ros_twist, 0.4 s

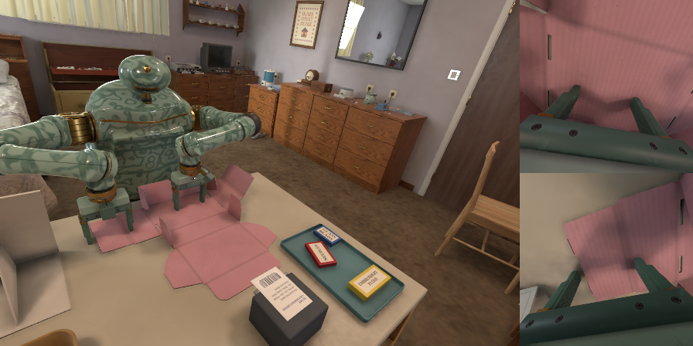R 552 -250 14, 0 4 -100, 5 100 4, 92. L 526 4 15, 0 0 -100, 1 -100 0, 86. Base. Camera 1230 -380 550, -64 63 -45, 65 75 13

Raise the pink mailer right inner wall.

right_twist: {linear: {x: 0.002, y: 0.032, z: 0.020}, angular: {x: 0.01, y: 0.00, z: 0.00}}
right_gripper: {position: 0.090}
left_twist: {linear: {x: 0.000, y: 0.000, z: 0.000}, angular: {x: 0.00, y: 0.00, z: 0.00}}
left_gripper: {position: 0.086}
cmd_vel: {linear: {x: 0.000, y: 0.000}, angular: {z: 0.000}}
